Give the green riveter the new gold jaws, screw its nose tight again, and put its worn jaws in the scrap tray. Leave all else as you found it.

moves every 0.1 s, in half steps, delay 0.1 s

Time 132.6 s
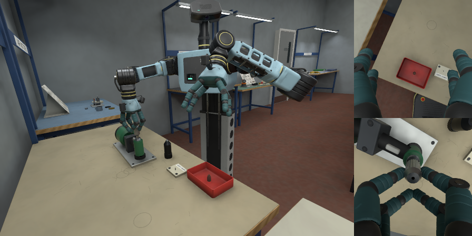C517 R446562429500600500582500443017t518484630i519517631m481506627r481494627e431508504 L518531378469583454418500557112t519566631i519434631m481434631r481566631e602522408

R487498524500640500500e490506519
R491500525500640500500e491506516
R496500526500640500500t500514495
R500498527500640500500
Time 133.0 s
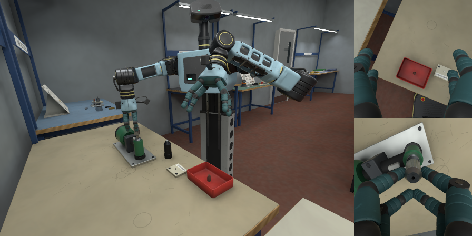C517 R445562433500600500512500401017t518484630i519517631m481506627r481494627e429509508 L518531378469583454418500557112t519566631i519434631m481434631r481566631e602522408

R504498526500640500500
R508500525500640498500e494508512
R513500522500640498500
R517498519500640500500
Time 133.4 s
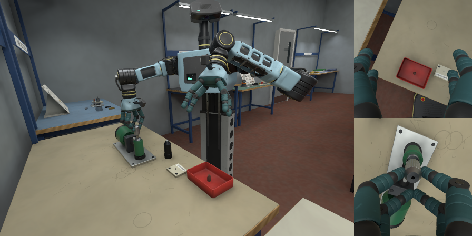C517 R446562436500600500433499425017t518483631i519517631m481506627r481494627e428511511 L518531378469583454418500557112t519566631i519434631m481434631r481566631e602522408

R518498514500640500500
R521500510500640500500
R522500505500640498500e507516494
R521500501500640498500e508512490
